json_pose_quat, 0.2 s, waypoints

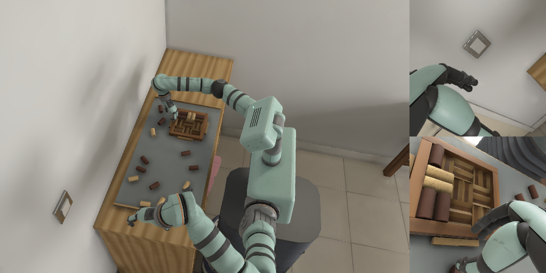R 536 -390 70, 19 -15 -97, -78 57 -24, 38, tips 12 14 105, 18 65 106, 3 65 106. L 404 353 455, 0 0 -100, -100 0 0, 81, tips 13 10 103, 18 -89 104, 3 -90 105. Base. Camera 242 696 1367, 6 -60 -80, -98 -18 7
{"right": {"position": [0.536, -0.390, 0.070], "rotation": [0.054, -0.448, 0.885, -0.111], "gripper": 0.038, "thumb": [0.012, 0.014, 0.105], "index": [0.018, 0.065, 0.106], "middle": [0.003, 0.065, 0.106]}, "left": {"position": [0.404, 0.353, 0.455], "rotation": [0.002, -0.707, 0.708, 0.001], "gripper": 0.081, "thumb": [0.013, 0.010, 0.103], "index": [0.018, -0.089, 0.104], "middle": [0.003, -0.090, 0.105]}, "base": [0.000, 0.000, 0.000]}

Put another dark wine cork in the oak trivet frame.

{"right": {"position": [0.570, -0.378, 0.057], "rotation": [0.062, -0.531, 0.839, -0.099], "gripper": 0.039, "thumb": [0.013, 0.014, 0.105], "index": [0.018, 0.064, 0.105], "middle": [0.003, 0.065, 0.105]}, "left": {"position": [0.404, 0.354, 0.455], "rotation": [0.000, -0.707, 0.708, 0.000]}}
